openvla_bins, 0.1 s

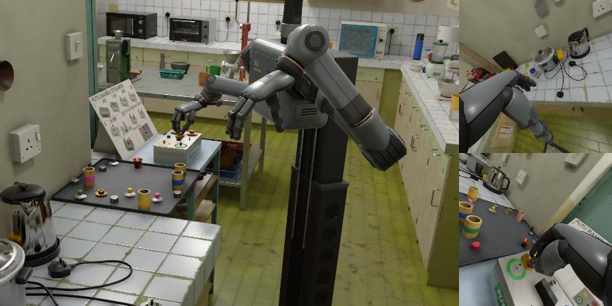R -203 -96 2191, -29 95 12, -83 -19 -52, 5, tips 17 36 123, 24 57 125, 6 58 125, -14 42 56. L 59 -54 1167, -5 94 33, 92 -8 38, 96, tips 17 13 122, 29 -106 123, 6 -107 125, -18 -107 121. Base. Camera 791, 5 -94 -33

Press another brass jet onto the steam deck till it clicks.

129 128 127 126 116 132 0 128 128 128 128 128 128 128 128 128 128 128 128 128 128 128 128 128 128 255 128 128 128 128 128 128 128 128 128 128 128 128 128 128 128
